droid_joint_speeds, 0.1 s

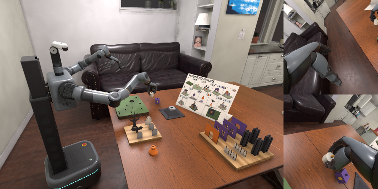R joints 62 46 -44 75 51 -66 31, 768 -218 71, 6 0 -100, 99 10 6, 29, tips 17 23 123, 25 68 125, 6 68 124, -13 42 57. L joints 70 64 -35 115 68 -98 58, 583 167 245, 0 0 -100, -100 0 0, 96, tips 17 13 122, 29 -106 123, 6 -107 125, -18 -107 121. Torso joints 459. Base. Camera -41 -1300 673, 49 76 -42, 84 -54 1

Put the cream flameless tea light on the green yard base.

[-0.42, 0.46, 0.25, 1.12, 0.06, -0.32, 0.19, 0.86, 0.000, 0.000, 0.000, 0.000, 0.000, 0.000, 0.000, 0.000, 0.000, 0.000, 0.000, 0.000, 0.00, 0.00, 0.00, -0.01, 0.00, 0.01, -0.01, 0.00, 0.000, 0.000, 0.000, 0.000, 0.000, 0.000, 0.000, 0.000, 0.000, 0.000, 0.000, 0.000, 0.000, 0.000, 0.000, 0.00]
